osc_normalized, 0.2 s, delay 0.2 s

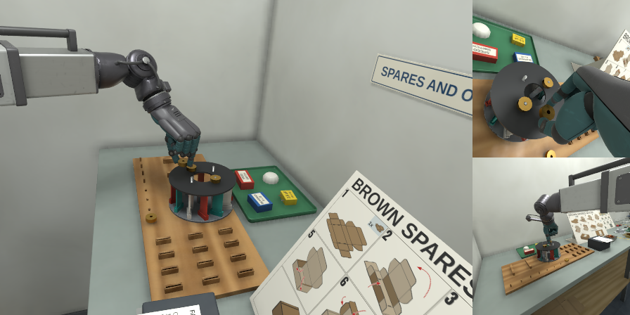R 702 33 987, 0 0 -100, 61 -79 0, 4, tips 15 29 122, 15 64 122, 7 33 70, -8 29 65, -17 31 57. Base. Camera 439 -605 1335, 49 76 -43, 86 -50 9

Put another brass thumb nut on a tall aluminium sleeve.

[0.157, -0.004, -0.014, 0.008, 0.000, 0.125, 1.00, 0.000, 0.000, 0.000, 0.000, 0.000, 0.000, 0.000, 0.000, 0.000, 0.000, 0.000, 0.000, 0.000, 0.000, 0.000, 0.000, 0.000, 0.000]
